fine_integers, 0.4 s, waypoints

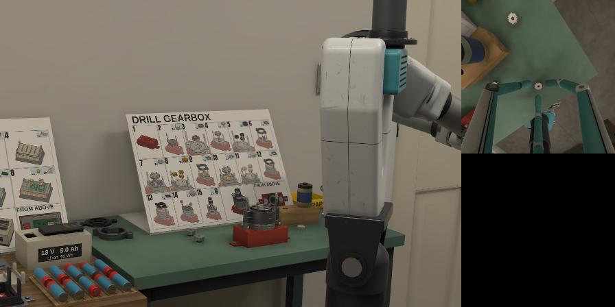R 109 -566 27, 0 0 -100, -94 35 0, 33, tips 0 -22 200, 20 12 200, -20 12 200. Base. Camera -153 1188 500, 30 -94 -18, -95 -31 4
10862,-56636,2707,17945,-25779,11,3329,0,-2233,19991,2049,1202,19961,-1993,1159,19974,0,0,0

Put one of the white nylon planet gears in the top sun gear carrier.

10894,-56588,1197,17950,-25785,26,2751,0,-2007,19981,1814,1084,19944,-1756,967,19968,-2,4,0
